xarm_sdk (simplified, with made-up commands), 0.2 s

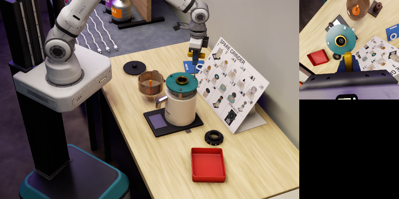R 517 309 308, 0 0 -100, -35 94 0, 16. Base. Camera 1201 -1017 1343, -43 63 -64, 82 57 0
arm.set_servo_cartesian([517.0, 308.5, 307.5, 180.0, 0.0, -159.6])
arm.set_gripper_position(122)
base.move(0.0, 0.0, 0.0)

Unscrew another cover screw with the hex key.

arm.set_servo_cartesian([516.9, 309.0, 307.7, 180.0, 0.1, -176.4])
arm.set_gripper_position(0)
